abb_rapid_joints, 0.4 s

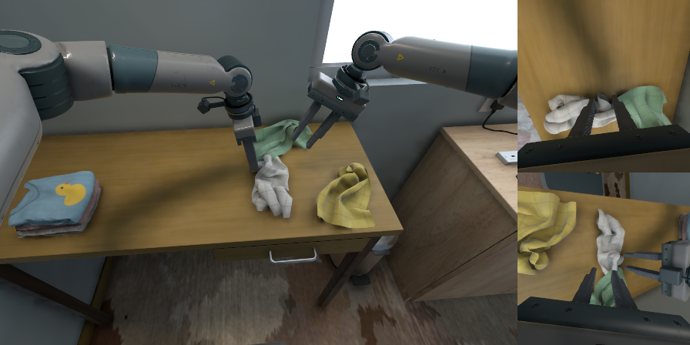R joints 91 45 -94 96 -72 66 -118, 639 -167 962, 0 44 -90, 26 87 43, 36. L joints 95 12 -108 82 -79 65 -20, 648 -31 888, -1 -15 -99, 100 6 -1, 40. Torso joints 697. Base. Head -5 49. Camera 135 -7 1419, 65 -5 -75, -8 -100 0
T_ROB_R: MoveAbsJ [91.1,45.2,-94.1,95.9,-72.2,66.5,-118.3], vmax, fine, tool0;
T_ROB_R: g_MoveTo 35.6;
T_ROB_L: MoveAbsJ [94.9,12.0,-108.5,82.2,-78.9,65.4,-19.7], vmax, fine, tool0;
T_ROB_L: g_MoveTo 39.6;
Set_torso [697.4];
Set_base [0.0,0.0,0.0];
Set_head [-4.6,48.8];

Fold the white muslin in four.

T_ROB_R: MoveAbsJ [91.1,45.1,-94.1,95.9,-72.2,66.5,-118.2], vmax, fine, tool0;
T_ROB_L: MoveAbsJ [94.7,9.1,-109.8,79.6,-79.6,67.3,-20.6], vmax, fine, tool0;
Set_base [-0.1,0.0,0.0];
Set_head [-4.7,48.7];
